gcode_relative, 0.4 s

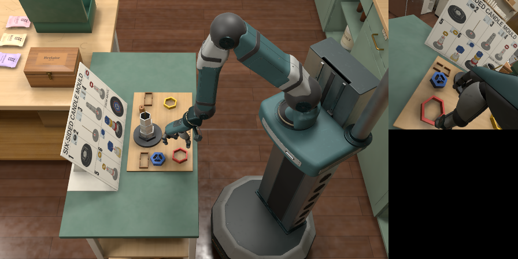R 394 -228 89, -2 11 -99, 73 -68 -8, 49, tips 16 3 125, 15 91 126, 6 44 74. Base. Camera 788 530 1418, -30 -48 -82, -86 51 2

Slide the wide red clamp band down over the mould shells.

G91 G1 X-5.7 Y10.5 Z-13.4 A-6.3 B0.5 C8.7 S49.2
